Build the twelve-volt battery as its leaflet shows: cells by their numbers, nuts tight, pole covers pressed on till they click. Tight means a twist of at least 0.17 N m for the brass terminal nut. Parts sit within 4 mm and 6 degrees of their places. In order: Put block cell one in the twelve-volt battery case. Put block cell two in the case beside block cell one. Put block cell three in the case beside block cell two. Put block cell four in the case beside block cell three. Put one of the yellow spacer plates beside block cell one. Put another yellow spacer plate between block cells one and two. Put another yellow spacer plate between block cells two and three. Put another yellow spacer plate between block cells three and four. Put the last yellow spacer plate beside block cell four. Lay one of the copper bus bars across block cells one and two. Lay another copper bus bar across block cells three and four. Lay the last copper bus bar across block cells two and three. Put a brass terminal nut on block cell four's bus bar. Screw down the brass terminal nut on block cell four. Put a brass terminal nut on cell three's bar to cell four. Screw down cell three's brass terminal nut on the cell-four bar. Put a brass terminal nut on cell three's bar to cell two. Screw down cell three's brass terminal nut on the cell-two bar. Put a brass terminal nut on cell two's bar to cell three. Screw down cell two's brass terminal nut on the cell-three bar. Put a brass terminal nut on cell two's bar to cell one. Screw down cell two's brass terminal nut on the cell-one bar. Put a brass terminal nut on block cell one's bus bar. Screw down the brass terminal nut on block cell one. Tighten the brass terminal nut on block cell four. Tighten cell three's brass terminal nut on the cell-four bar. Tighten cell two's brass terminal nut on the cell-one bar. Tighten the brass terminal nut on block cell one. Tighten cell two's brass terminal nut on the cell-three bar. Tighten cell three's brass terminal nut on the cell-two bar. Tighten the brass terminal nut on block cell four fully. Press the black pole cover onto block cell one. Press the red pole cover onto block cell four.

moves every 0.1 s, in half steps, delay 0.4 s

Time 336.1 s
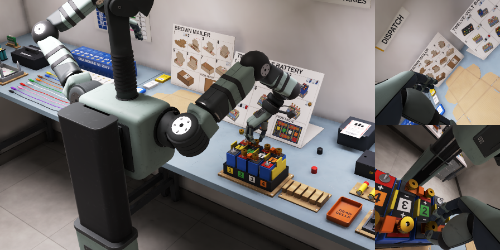C529 R546736637499600499400499495013t511526604i520551605m505554605r491536547e541645597 L434668720500600499438499422081t513510603i518411604m503411605r489410602e365640673

R498500496500610500500
R498500496500612500500
R498500496500612500500t505516495m500492497
R498500496500610498500
R498500496500602498500e451472535
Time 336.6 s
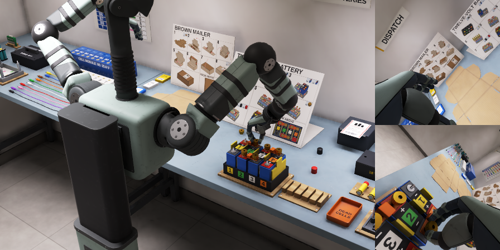C529 R545737637498600500445499583013t510527604i520551605m505554605r491536547e540633582 L434668720500600499438499422081t513510603i518411604m503411605r489410602e365640673

R498500496498594500500e461484534
R500500496500590500500e466496543
R500500496500588500500e467506555
R500500496498588500500e470516563
R500500498498596500500e453522577
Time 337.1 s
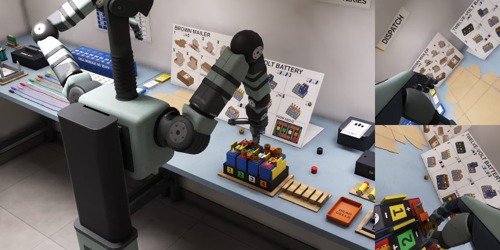C529 R545737637499600501540500592013t511528604i520552605m506555605r491536547e529625585 L434668720500600499438499422081t513510603i518411604m503411605r489410602e365640673

R500500498498602498500
R500500498500608498500
R502500496500612500500
R502500496500612500500
R502500496500612500500
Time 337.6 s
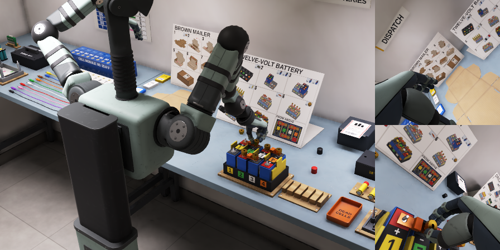C529 R545737637499600500592501539013t513528604i520553605m506555605r491536547e522627597 L434668720500600499438499422081t513510603i518411604m503411605r489410602e365640673

R502500496500612500500
R501500494500612500500
R501500494500612502500
R501500494500612502500e516560527
R501500494500612502500e516550519
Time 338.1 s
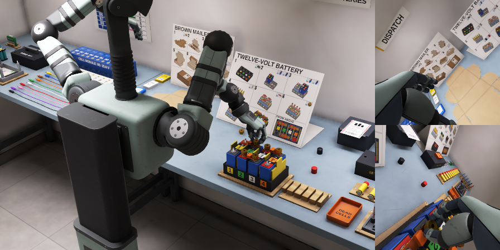C529 R546737638500600500581499442013t514527604i520552605m506554605r491536547e514637613 L434668720500600499438499422081t513510603i518411604m503411605r489410602e365640673

R499500494500610500500
R499500494500610500500e556530481
R499500492500610502500e584514450
R499500492502612502500e607514422
R499500492500608500500e619520391
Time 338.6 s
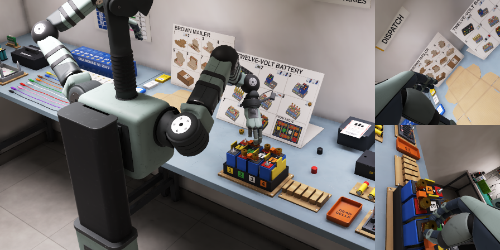C529 R546737638500600499480499402013t513527605i520552605m506554605r491536547e521653620 L434668720500600499438499422081t513510603i518411604m503411605r489410602e365640673

R499498494500574500500e582516412
R499498494500530500500
R498498496
hold
Rt503514496i499494498m499493498
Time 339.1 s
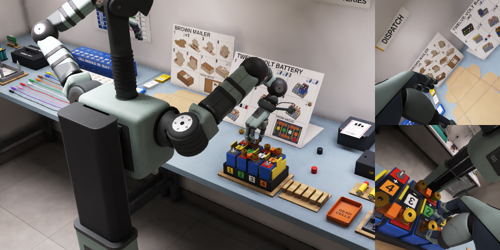C529 R546737637499600499410499457013t513526605i520551605m506553604r491536547e542656603 L434668720500600499438499422081t513510603i518411604m503411605r489410602e365640673

R498498496502498500500t501506498i500497499m500497499
R498496496502496500500t499500500i500501500m500501500
R498494496500488500500t499500500
R498496496500478500500t500500499m500501500
R496500498500448500500t500500499i500501500m500501500
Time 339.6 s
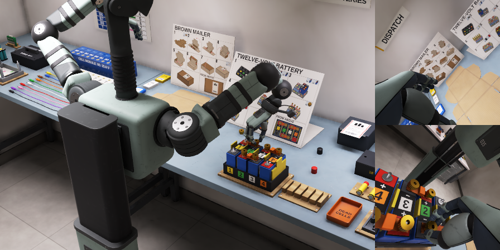C529 R546737637499600499405499469013t512526605i520551605m505554605r491536547e547657598 L434668720500600499438499422081t513510603i518411604m503411605r489410602e365640673

R498500500502412500500t500499500i500503500m500503500
R498496502502392498500t500497500i500504500m500504500
R496496500500388498500t499497500m500502500
R498498496500388498500i500502500
R501500494500390500500t500499500i500502500r500499504
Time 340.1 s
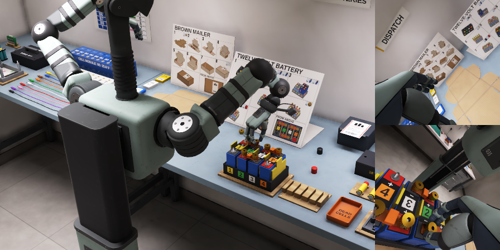C529 R546737637499600499418499443018t512523604i520552605m506556605r491536547e534653610 L435668720500600499438499422081t513510603i518411604m503411605r489410602e365640673

R502500496500388500500r500498505
R500500498500388500500t501500500r500498506e436460498
R498500498500390500500i500501500r500499504e470460483
R498498496500390498500r500500503e509462469
R502498496500390498500r500500502e525460462
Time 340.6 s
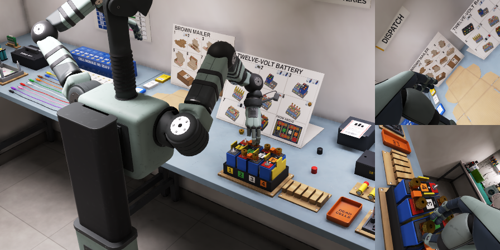C529 R546736637500600499507499400024t512520604i520557605m506558605r491535549e510643619 L434668720500600499438499422081t513510603i518411604m503411605r489410602e365640673

R504498498500390500500
R500498498502388500500
R498498498502388500500
R498500498500390500500
R500500498500392500500e556476437
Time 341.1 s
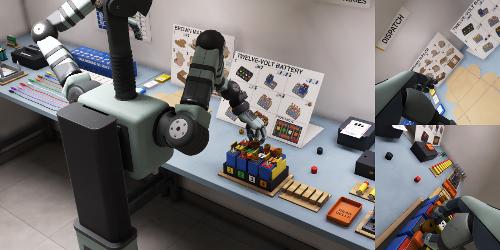C529 R546736637500600499589499455025t512520604i520558605m506558605r491534555e509632611 L434668720500600499438499422081t513510603i518411604m503411605r489410602e365640673

R502500498502400500500e549480439
R502498498502410500500e539488448
R500496498502414500500e559498440
R500498498500414500500
R502500498500410500500
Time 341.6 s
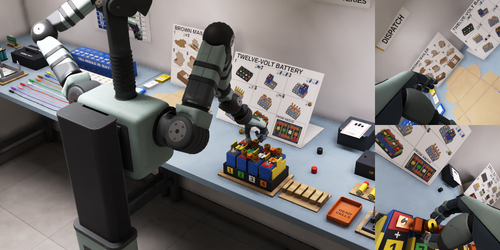C529 R545736637499600499585501552025t512520604i520558605m506558605r491534555e518624596 L434668720500600499438499422081t513510603i518411604m503411605r489410602e365640673

R502500496500404500500
R500500496502394500500
R500498498502390498500
R500498498500388498500
R500498498500388500500
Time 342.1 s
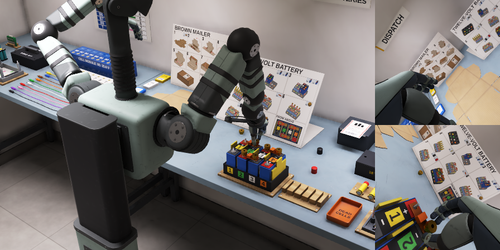C529 R545736637499600500529501596025t512520604i520558605m506558605r491534555e532625582 L434668720500600499438499422081t513510603i518411604m503411605r489410602e365640673

R498500498500386500500
R498500498500388500500
R500500498498388500500
R500498498498388500500
R498498496500388500500
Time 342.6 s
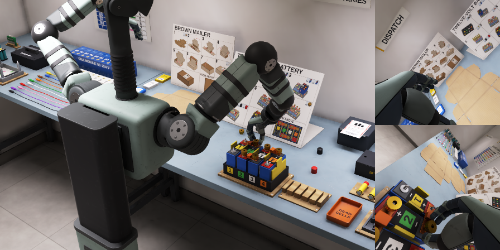C529 R546736637499600500427499568025t512520604i520558605m506558605r491534555e542637585 L434668720500600499438499422081t513510603i518411604m503411605r489410602e365640673

R498500498500390500500
R498500498500388498500
R500500498500388498500
R498500498500390498500
R498498498498416500500
